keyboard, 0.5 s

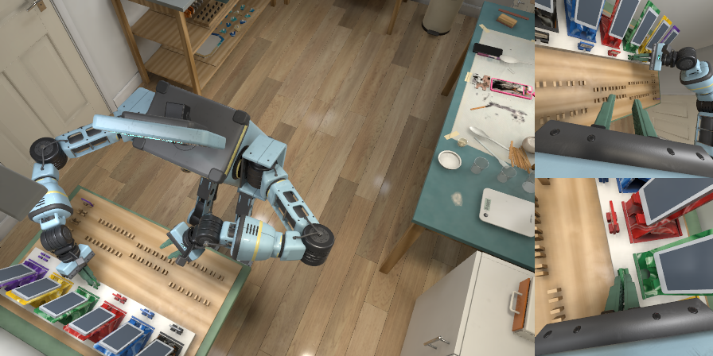R -630 1350 398, 27 88 -39, -42 -25 -87, 4. L -324 1170 436, -72 69 -1, -56 -57 60, 30. Base. Camera 1417, -1 86 51, 100 1 0

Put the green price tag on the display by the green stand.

R> a3 f4 s6 i11 l6 x4
